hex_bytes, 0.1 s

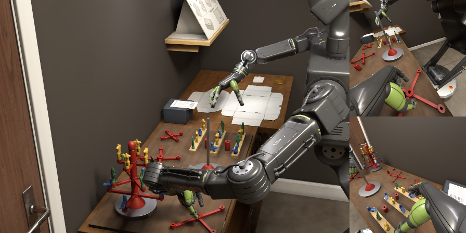R 197 763 1786, 1 79 -61, -100 0 -2, 96, tips 15 -12 123, 21 106 124, 4 106 125, -13 107 122, -28 104 102. L 50 873 1213, 41 90 -13, -29 0 -96, 31, tips 15 -15 124, 15 -79 125, 6 -44 75, -10 -40 66, -21 -39 60. Base. Camera 926, -1 42 91, 100 3 0

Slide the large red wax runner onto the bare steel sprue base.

8008008008008008000008008008008008008008008008008008008008008008007C4807855800800800DC7800800800800800800800800800800800800800800800800800800
